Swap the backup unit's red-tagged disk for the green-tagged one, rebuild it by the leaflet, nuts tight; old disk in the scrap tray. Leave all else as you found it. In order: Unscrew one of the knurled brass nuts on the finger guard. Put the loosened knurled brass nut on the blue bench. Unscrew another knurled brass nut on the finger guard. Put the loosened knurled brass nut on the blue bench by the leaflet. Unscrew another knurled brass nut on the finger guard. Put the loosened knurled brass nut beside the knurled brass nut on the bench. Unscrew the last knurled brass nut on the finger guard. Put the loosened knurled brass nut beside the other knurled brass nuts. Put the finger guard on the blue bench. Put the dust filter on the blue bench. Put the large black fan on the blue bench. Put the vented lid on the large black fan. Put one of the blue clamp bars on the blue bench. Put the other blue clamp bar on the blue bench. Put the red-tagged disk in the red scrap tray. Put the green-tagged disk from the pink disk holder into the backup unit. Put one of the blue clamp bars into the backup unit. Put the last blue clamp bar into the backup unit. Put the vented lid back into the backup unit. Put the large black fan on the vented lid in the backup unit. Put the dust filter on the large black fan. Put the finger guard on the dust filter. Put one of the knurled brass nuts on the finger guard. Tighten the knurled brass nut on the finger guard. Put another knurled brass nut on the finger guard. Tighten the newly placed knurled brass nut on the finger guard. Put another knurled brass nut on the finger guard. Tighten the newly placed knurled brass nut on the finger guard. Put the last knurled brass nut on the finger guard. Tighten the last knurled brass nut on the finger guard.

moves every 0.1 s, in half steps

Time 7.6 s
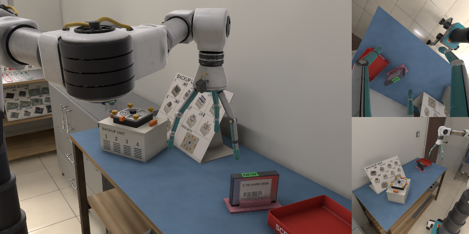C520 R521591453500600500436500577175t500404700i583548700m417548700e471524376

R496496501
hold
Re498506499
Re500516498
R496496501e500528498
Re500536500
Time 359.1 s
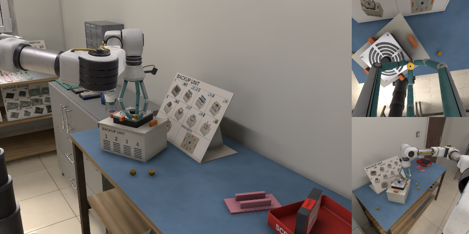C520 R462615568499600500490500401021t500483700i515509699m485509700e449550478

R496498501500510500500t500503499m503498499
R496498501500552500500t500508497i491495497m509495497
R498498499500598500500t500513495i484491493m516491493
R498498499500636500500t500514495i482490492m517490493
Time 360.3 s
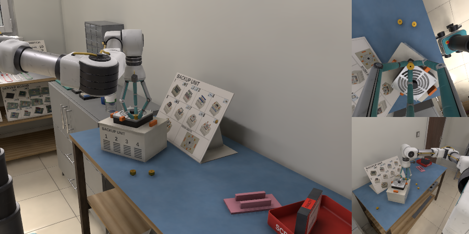C520 R462615569500600500413500550015t500486699i513508698m488506699e448553478

R494496500500660500500
R494496500500660500500
R494496500500660500500e500502498
R494496500500660500500
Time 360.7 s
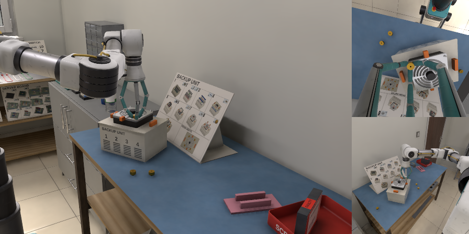C520 R462616568501600500485500599015t500487698i513508698m488507699e448554478

R494496501500658500500t500513496i483489493m517492493
R494496501500658500500
R494496501500660502500
R494496501500660500500
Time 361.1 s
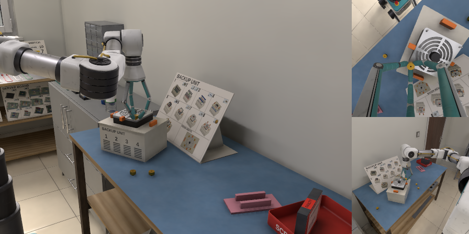C520 R462615568500600500567500574015t500487699i513508699m488507699e448555479

R496496501500660500500e498508500
R497496503500660500500
R497496503500660500500
R497496503502660500500e498502492
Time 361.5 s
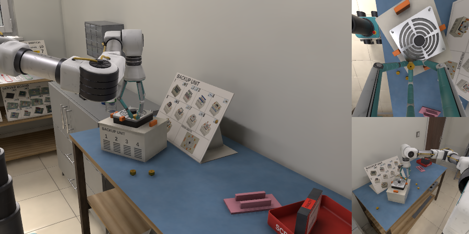C520 R462615568500600499600500493015t500487699i513508699m489508699e448557479

R496496501500660500500
R498496500500660500500
R498496500500652500500
R498496500500610498500
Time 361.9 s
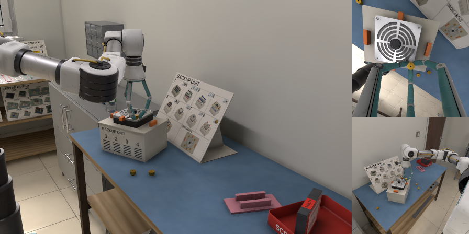C520 R462616568499600500557500418015t500487699i514507699m489507698e448558479

R498496500500562498500
hold
hold
Ri481490492
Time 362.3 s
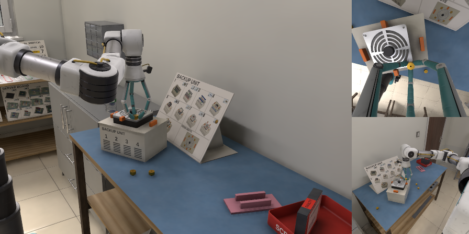C520 R462616568500600500533500406015t500487699i513507699m489507698e447558480

hold
Rt500506498i490495497m508495497
Rt500499500i500499500m501500500
R498496500500472500500i501500500m499501500
